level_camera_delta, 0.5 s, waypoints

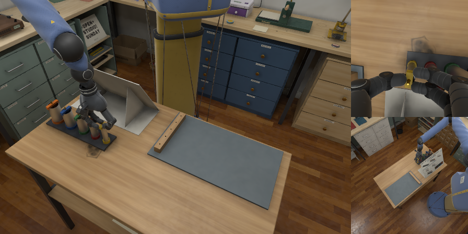R -285 741 701, 9 100 -4, -90 10 42, 9, tips 0 -17 158, 15 15 160, -15 14 160. Base. Camera 853, 2 70 72, 100 -3 0

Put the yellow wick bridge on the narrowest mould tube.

R500500501500500500501t500499500i500501500m500501500 B500500500
